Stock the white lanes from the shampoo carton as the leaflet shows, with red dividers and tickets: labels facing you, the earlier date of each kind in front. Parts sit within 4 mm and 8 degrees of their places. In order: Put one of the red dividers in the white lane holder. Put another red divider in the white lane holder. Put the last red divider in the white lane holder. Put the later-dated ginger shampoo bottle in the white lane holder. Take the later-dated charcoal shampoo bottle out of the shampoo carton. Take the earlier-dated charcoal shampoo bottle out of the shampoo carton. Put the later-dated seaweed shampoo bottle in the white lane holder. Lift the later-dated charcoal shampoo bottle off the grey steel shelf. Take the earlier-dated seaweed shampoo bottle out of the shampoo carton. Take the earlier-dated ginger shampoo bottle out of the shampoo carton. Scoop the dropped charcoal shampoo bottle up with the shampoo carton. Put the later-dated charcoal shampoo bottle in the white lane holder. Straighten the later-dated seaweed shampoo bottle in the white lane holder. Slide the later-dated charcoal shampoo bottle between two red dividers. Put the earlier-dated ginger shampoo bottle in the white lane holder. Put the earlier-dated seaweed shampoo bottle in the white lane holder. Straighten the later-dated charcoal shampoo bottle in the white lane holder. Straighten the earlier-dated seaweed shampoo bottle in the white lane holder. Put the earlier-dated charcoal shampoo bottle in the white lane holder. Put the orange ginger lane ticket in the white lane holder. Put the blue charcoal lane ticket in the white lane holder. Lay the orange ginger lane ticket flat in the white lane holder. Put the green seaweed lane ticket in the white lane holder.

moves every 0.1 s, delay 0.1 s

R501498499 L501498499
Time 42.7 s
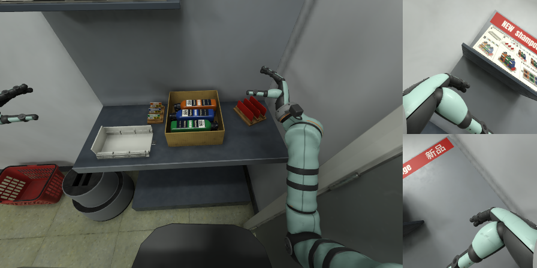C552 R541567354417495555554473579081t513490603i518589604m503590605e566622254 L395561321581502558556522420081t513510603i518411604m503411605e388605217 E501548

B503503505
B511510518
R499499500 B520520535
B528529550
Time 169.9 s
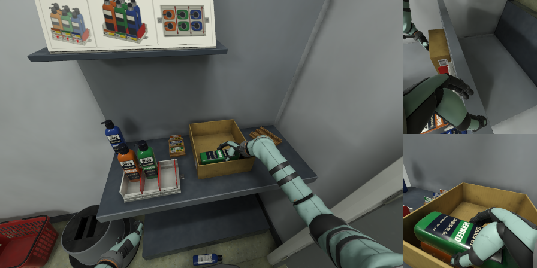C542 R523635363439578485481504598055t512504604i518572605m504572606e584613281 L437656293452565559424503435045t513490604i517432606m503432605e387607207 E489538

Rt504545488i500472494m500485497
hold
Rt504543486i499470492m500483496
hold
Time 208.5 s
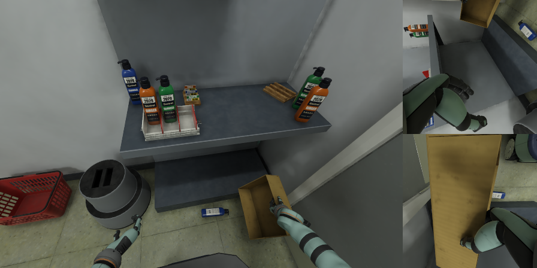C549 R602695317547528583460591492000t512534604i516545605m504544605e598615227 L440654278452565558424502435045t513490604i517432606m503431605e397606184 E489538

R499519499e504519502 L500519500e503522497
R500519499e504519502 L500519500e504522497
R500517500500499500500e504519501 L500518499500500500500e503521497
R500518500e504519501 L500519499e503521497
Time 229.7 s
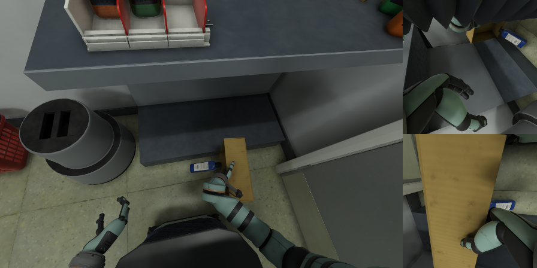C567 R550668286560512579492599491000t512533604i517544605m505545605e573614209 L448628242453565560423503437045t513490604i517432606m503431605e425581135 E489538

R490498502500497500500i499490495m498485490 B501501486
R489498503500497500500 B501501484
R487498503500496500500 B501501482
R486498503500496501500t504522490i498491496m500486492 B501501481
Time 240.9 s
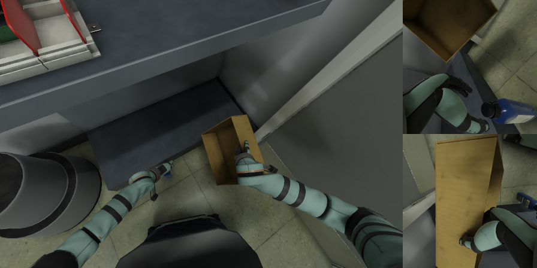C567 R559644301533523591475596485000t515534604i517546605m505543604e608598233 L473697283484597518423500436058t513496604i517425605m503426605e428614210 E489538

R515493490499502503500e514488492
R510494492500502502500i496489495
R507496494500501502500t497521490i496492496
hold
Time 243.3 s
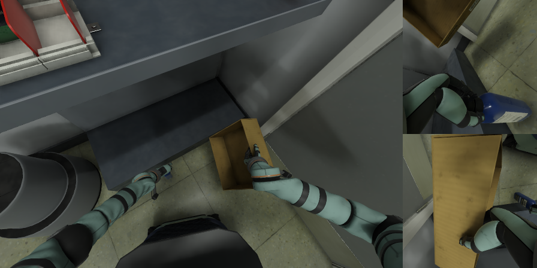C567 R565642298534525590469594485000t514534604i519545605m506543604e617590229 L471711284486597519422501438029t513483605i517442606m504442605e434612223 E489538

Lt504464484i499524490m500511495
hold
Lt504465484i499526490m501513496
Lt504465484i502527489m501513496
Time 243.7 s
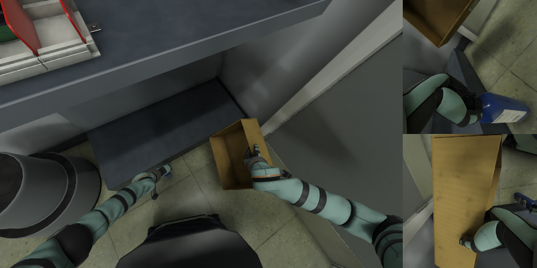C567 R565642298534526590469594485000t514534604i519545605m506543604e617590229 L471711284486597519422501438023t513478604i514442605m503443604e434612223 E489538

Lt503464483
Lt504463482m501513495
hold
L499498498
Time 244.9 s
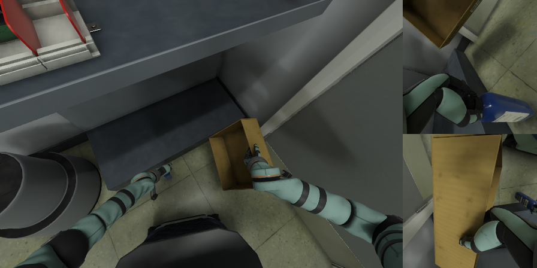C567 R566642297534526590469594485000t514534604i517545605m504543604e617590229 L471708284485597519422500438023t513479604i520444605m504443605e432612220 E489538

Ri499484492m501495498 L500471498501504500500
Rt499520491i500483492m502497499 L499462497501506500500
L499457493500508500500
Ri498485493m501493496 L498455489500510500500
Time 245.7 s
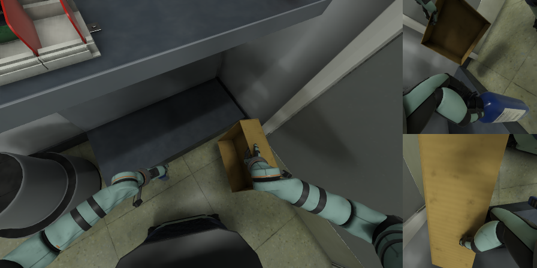C567 R566642298534525590469594485000t514533604i522543605m505545606e617590229 L469675276490597523410501457023t516479604i516443605m504444605e408607208 E489538

Rm499489494 L495459475500509500500e473484492
Rt501521491i497489495 L494461472499509499500
Rt501520491i498486493m500491495 L494463471499508499500
Ri498484492m503494497 L494467472500507500500t501462480i501528487
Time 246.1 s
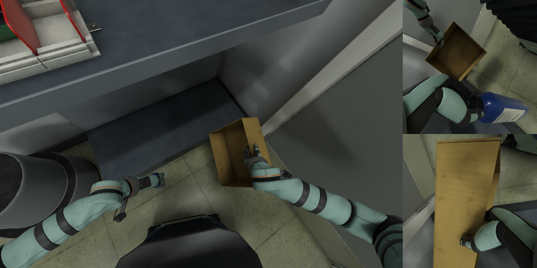C567 R566642298534525590469594485000t514534604i519546606m501543605e617590229 L467658265493597523405501469023t516479604i516443605m503444605e396599203 E489538

Rt499520491i496485493m503495498 L495473477500506500500
Ri495488494m502493496 L496480482499504500500
Ri500484492m501489494 L498487489500502500500
Rt503519491i502482491 L499494495500501500500
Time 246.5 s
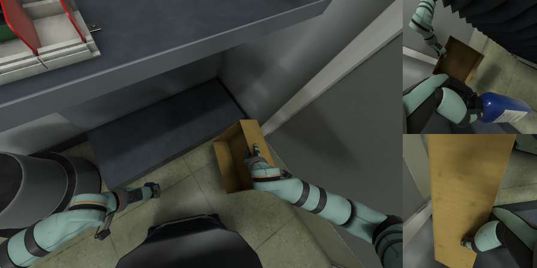C567 R566642298534525590469594485000t512534604i514545605m503545606e617590229 L465648256494597524403500476023t514479604i518443605m503443605e388592199 E489538

hold
Rt501520491i500483492m500491495
hold
R500497499i499485493 L500496500
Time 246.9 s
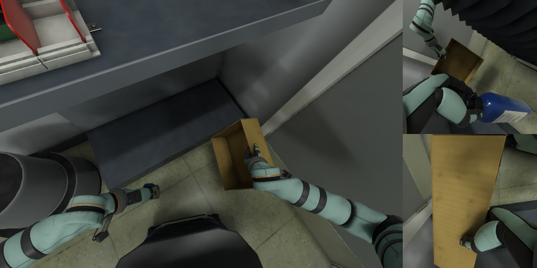C567 R566642298534525590469594485000t513533604i517545605m504544605e617590229 L465648255495597524403500477023t513478604i518443605m503443605e387591199 E489538

R500493500e498497499 L500492500501500500500e500494502
R500488500501500500500m501492496e497491498 L500487500e500486503
R500483500i497487494e497485498 L500483500e500480503
R500480499e496481497 L500480500e501475503
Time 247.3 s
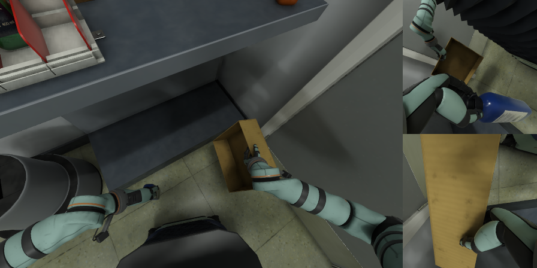C566 R565643300534525591469594486000t513533604i520544605m503544606e616592230 L465649257494597524403500476023t513478604i518443605m503443605e386593201 E489538

R500477499e496477497 L500477500e501471503
R500475500500500500500i501483492m501491495e496475497 L501473499501500500500e501469502
R500472500i502482491e497475498 L501470499e500468502
R500473499e497475498 L500472499e501469503
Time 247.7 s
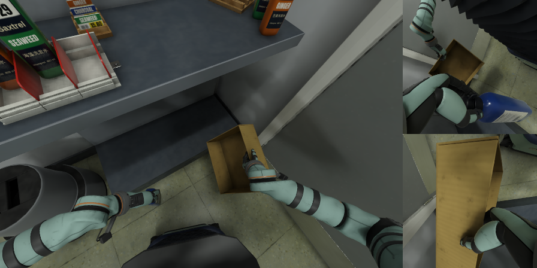C561 R563647309534524591469594486000t513534604i516545605m504543605e614598237 L463653266494597525403501476023t513478604i518443605m503443605e386596209 E489538

R500477499i500484492e496476498 L500477499e502471502
R500479499i499486493e496477498 L500478500e503472501
R500479499e496477498 L500477499e503472501
R500478499i500485493e496476498 L500476499e502472501
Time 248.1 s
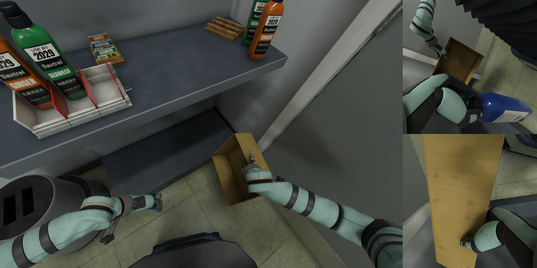C557 R561652317533524591469594486000t512533604i515544605m504544605e611601244 L462658274494597525403501475023t513478604i518443605m503443605e385597216 E489538

R500479499i501483492m500491495e496477498 L500478499e503473501
R500479499e496477498 L500478499e503473501
R500479499i498487493e496477498 L500478499e503473501
R500478499e497476499 L500477499e503472502
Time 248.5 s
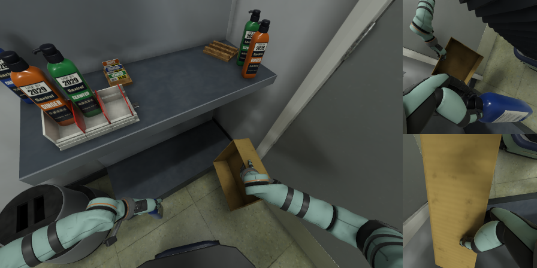C554 R560656325533524591469594486000t513533604i518544605m504544605e608604251 L460662281494597525403501475023t513478604i518443605m503443605e385598223 E489538

R500478499e497477499 L500478499t503462481m501514494e503473502
R500480499e496478498 L501478499e503474501
R500479499i499485493e497478498 L500478498e503474501
R500479499e497477499 L500478499e503474501
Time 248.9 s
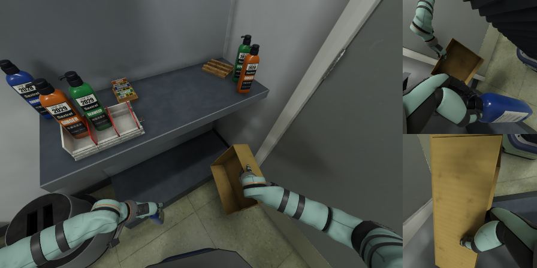C551 R558660332533524591469594486000t513534604i517545605m504544605e606606257 L459666288494597525403501475023t512479604i518444605m504443605e385599230 E489538

R500479499i499486494e497477499 L500478499e503474501
R500480499i497489496e496478499 L500478499e503474501
R500480499i495493497e497478499 L500478499e503474502
R500479499t501522490i494496498m500490494e497478499 L500478499e503474502
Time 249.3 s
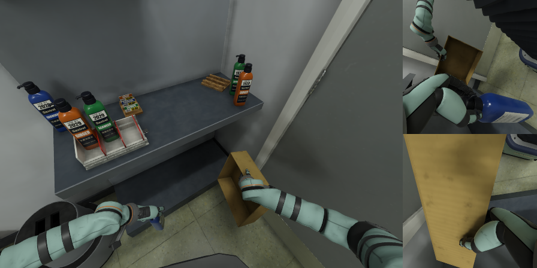C548 R557663338532524591469594486000t513533604i522543605m504545606e603608262 L457669294494597525403501475023t512479604i518444605m504443605e385600236 E489538

R500478499t503521490i496491496e497478499 L501477498499500500500e503474502
R500479499i498486494e497478499 L501478498e503475502
R500479499t502519491i498483492m502492496e497479499 L500478499t506462481i498527488e502475501
R500480499e497479499 L500479499e502475501
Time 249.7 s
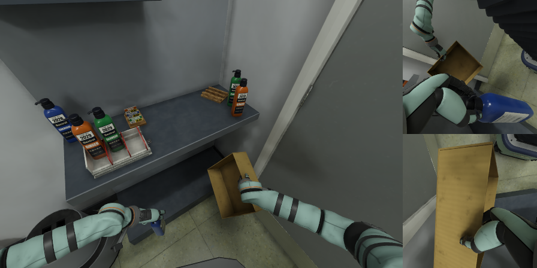C545 R556666344532524591469594486000t515534604i522546606m502543604e601609267 L456672299494597524403501474023t512478604i518444605m504443605e385599242 E489538

R500480498t499520491i495487494e497479499 L500479499e502475502
R500479498499500500500m501490494e497479499 L500478498e502475502
R501481499e497479499 L500479498e503475502
R500483499e496479499 L501482498e504476502
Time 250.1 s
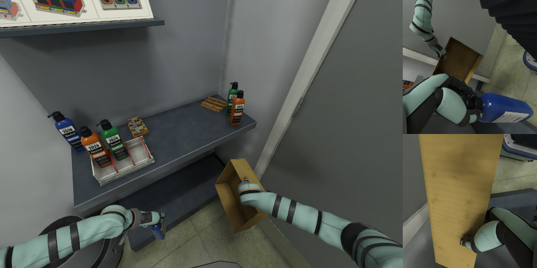C543 R555668348532525591469594485000t513534604i520545605m504545605e599610271 L455673304494597524403500474023t512479604i519444605m504443605e386599246 E489538

R500487499t502520491i497487493m500489494e496482500 L500486499e504480503
R500491499e497489500 L500490499e503487503
Re499496500 L500494499499500500500
Ri495488495m497488494
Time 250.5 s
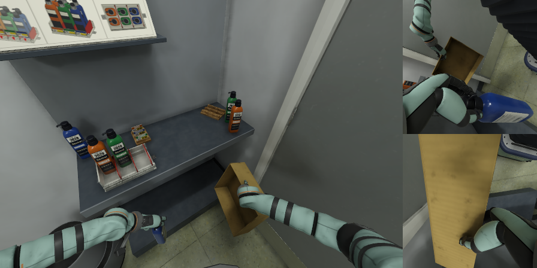C542 R554671352532525591469594485000t515533604i522544605m508544605e597610274 L455677307494597524403500474023t512479604i519444605m504443605e387598251 E489538

R500497499
Lt506462480
Rt503520491i499484493m502492496
Ri500482491m502495497
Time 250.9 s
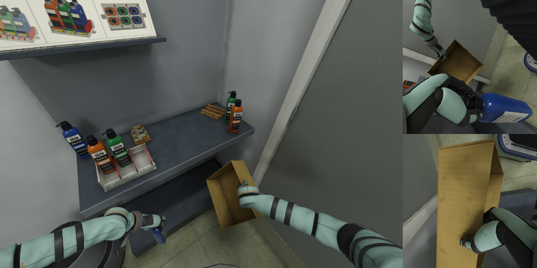C542 R554671351532525591469594485000t514534604i516546606m502541604e597610273 L455677306494597523403500474023t513479604i519444605m504443605e387597251 E489538

R501493498 L501493498
R502489497t500520491m501495497 L503488498
R503482496i498484492 L506482497501501500500
R503476494500500501500i498485493m502491495 L508476495
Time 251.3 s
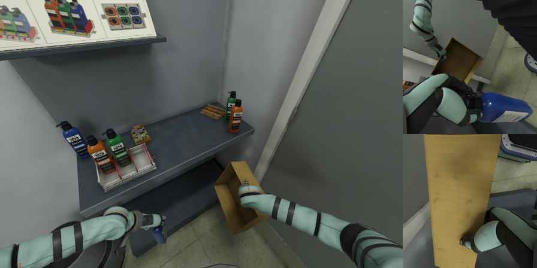C542 R555668350532525591469594485000t513534604i518544605m503545606e598609273 L456674306494597523403500475023t513479604i519444605m504443605e386597250 E489538

R505469493499501502500 L510469494500503500500
R505464493499501502500i497487494m500490494 L512465494500505500500
R505461493499501503500 L513462494500506500500
R505459493499502504500 L514460493500507499500
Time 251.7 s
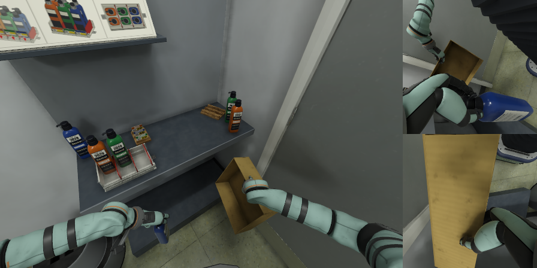C542 R557655348532528591467593483000t514534604i520545605m503544605e604605272 L460661304495597524402500480023t513479604i519444605m504443605e384593251 E489538

R505458494499503505500m502491496 L514460493500509499500
R505458494498502505500 L514460493500510500500t506462480
R504458495498502505500 L513460493500510500500
R504458496498503506500 L513461493500511500500
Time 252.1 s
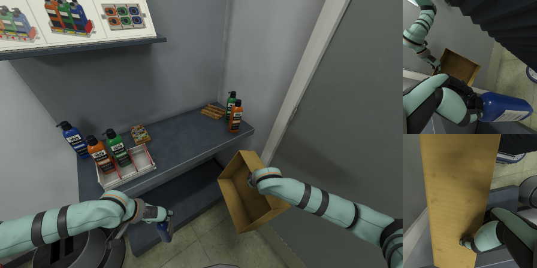C542 R559637345532533589459589482000t514533604i522544605m503545606e611597272 L467644301499597525400501493023t514479604i519443605m504443605e382585257 E489538

R503457497498503506500m501490494 L514461493500511500500
R502457498497503506500 L513460493500511499500
R502457499497503506500 L513460494500512499500
R502457499498503507500 L513460494500511500500
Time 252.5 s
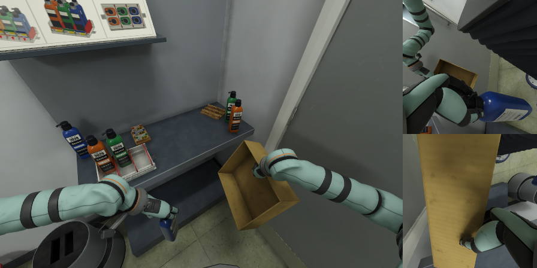C542 R560620344533540586450584480000t514533604i522544605m502544605e616588275 L472628299504597525401501510023t516479604i519443605m504443605e382574264 E489538

R501457499498503506500e506477508 L514460493500510500500
R500457500498502506500 L514460493500510500500
R500458501498502505500 L513461493500510499500
R500458501498502505500t502521491i495486493m502489494 L513461493500508499500
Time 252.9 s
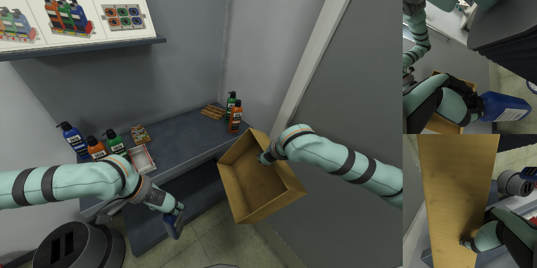C542 R560602344532545583442579479000t514533604i522544605m502545605e619577278 L479612296507597524404501526023t516479604i519443606m504443605e384563271 E489538

R499458502498502504500 L513461493500507500500
R498460503499501503500e498478511 L512463493500506500500
R498465502500501502500 L510468494
R498471502 L509472495500502499500t503462481i498528487
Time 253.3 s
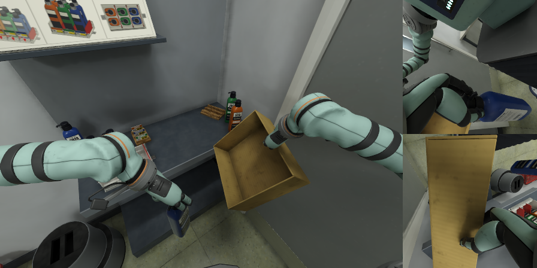C542 R560585345531549581437575479000t513533604i514544605m506544605e620564282 L484596294510597523407501536023t516479604i519443606m504443605e388553277 E489538

R498478501500500501500 L507478495
R499485500 L504485496
R499491499 L502491497
R499495499 L500495498
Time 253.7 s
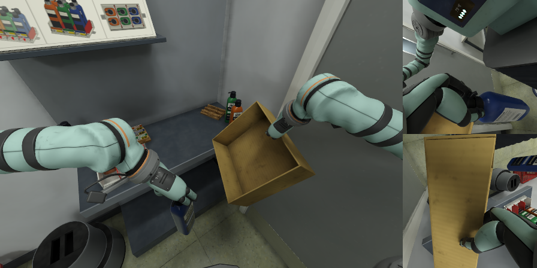C542 R559577346531550581436574479000t513533604i515544605m506544605e619558285 L487588292511597523407502537023t517479604i516443605m504444605e391547279 E489538

Lt501462481
hold
hold
hold
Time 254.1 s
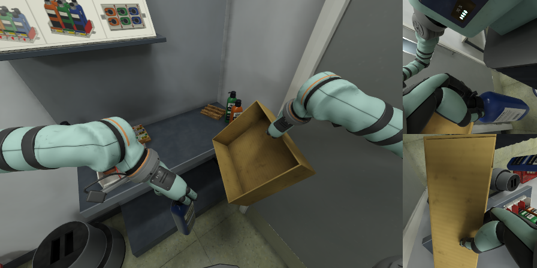C542 R559577346531550581437574479000t513533604i515544605m506544605e619558285 L487588292511597523407502537023t516479604i516443605m504444605e391547279 E489538

hold
R499498497 Lt500462481
hold
Rt504522490i502485492
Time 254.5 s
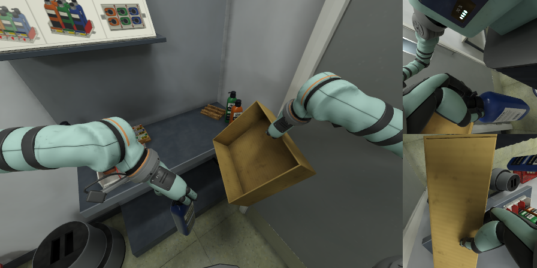C542 R559577346531549581437574479000t513533604i515544605m506544605e619558285 L487588292511597523407502537023t516479604i516443605m504444605e391547279 E489538

hold
hold
Ri501486493 B501500501
B508501507
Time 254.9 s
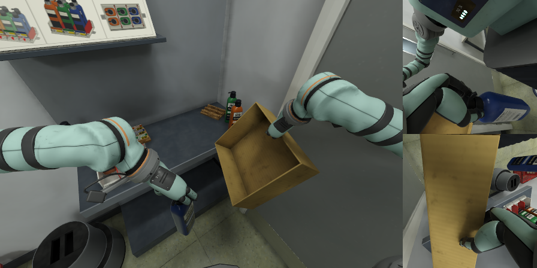C542 R559577346531549581437574479000t513533604i516544604m506544605e619558285 L487588292511597523407502537023t515479604i516443605m504444605e391547279 E489538

Lt500462481 B519502517
B531504527
R496500506499501500500 B541505536
B549507543
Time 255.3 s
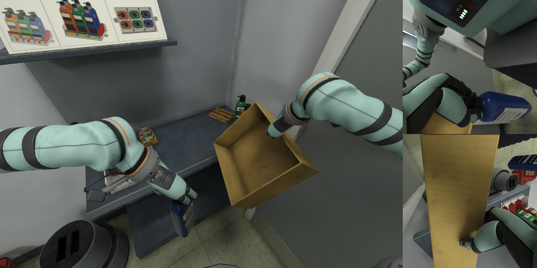C541 R559576347531549582436574479000t513533604i515544604m506544605e619558284 L487588293511597524407501537023t514479604i516443605m504443605e391547281 E489538

B554508548
Ri501485493m498489493 B557508550
B558508551
Ri501486494m498488493 B556508549
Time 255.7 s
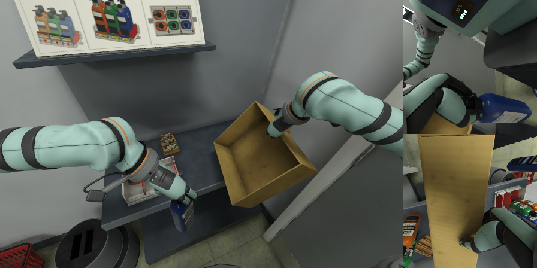C542 R559577346531550581436574479000t513533604i517544605m507544605e621558279 L487588292511597523407502537023t512478604i517443605m504443605e392547277 E489538

Ri498489495m497486492 B551507545
B543506539
Ri501485492m500490494 B534505531
Ri500485493m501493496 B524503521
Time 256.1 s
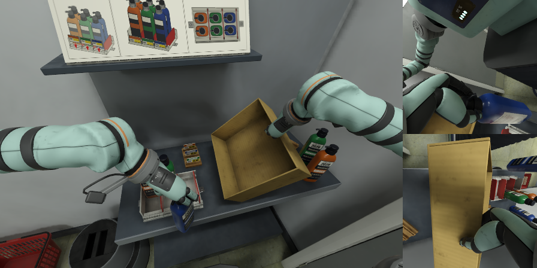C542 R559577345531550581436574479000t514533604i517545605m503542605e621557280 L487588291511597523407502537023t511478604i517443605m504443605e392546276 E489538

Ri499485493m501495497 B513501511
hold
Ri500484492m501492495
Rt502520491i498487494m501490495
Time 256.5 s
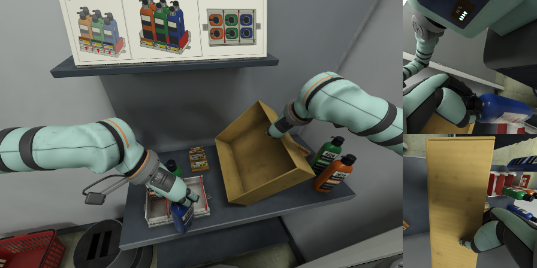C542 R560576345531550581436574479000t514534604i519545605m503545606e620557284 L488588291511597523407502537023t511478604i517443605m504442605e391546278 E489538

Lt505463482m500515493
Rm499487493
hold
Rt503520491i499486493m498486492
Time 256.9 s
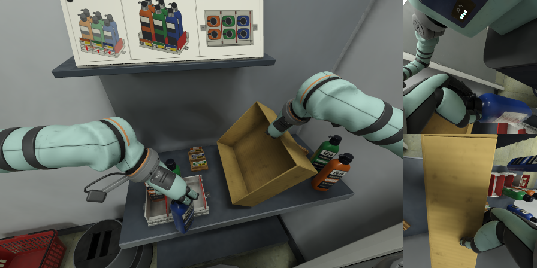C542 R559577346531550581436574479000t514534604i517545605m507545606e619558285 L487588293511597523407502537023t511479604i516443605m503443605e391547279 E489538

Rm497486491
Ri498489495
Rt502522490i494496499m500489494
R498499501500500501500i495497499m501491495 L499497499
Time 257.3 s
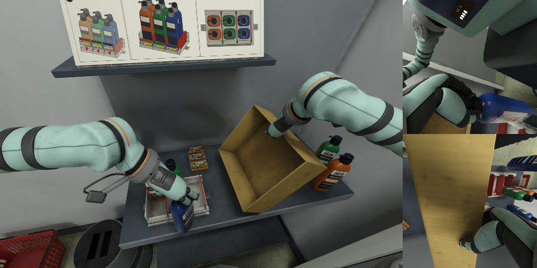C542 R559577346531550581436574479000t513532604i521543604m503544605e619558285 L487588292511597523407502537023t511479604i516443605m503443605e391547279 E489538

R497501504499500502500i497491496
R496503507499500503500t502520491i497485493m499489493
R494505509499499505500m500491495
R494506510499499506500t502519491i499484492
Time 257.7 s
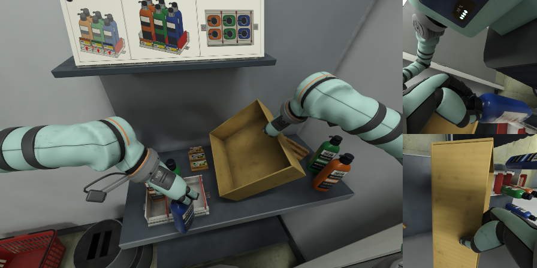C542 R558578349529552580434571478000t514534604i516546605m503544605e618560286 L487588292511597523407502537023t511479604i516443605m503443605e391547279 E489538

R494507511499499506500i502482491m501491495
R494507512499499506500m502493496
R494506512499500506500 Lt506462481
R494506510499500506500t501520491i500485493
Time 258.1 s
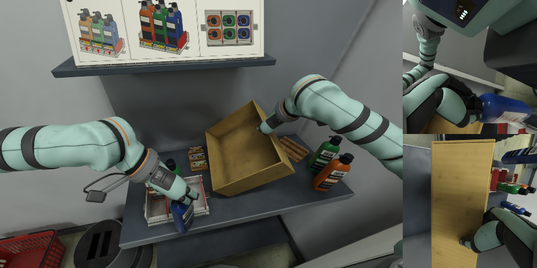C542 R556583355523556579428564476000t514534604i517545605m503544605e616566288 L487588292511597523407502537023t511479604i516443605m503443605e391547279 E489538

R494506509499500504500i499486494m501491495
R495505508499500504500
R495504507500500504500i501484492m501489494
R496504506500500504500
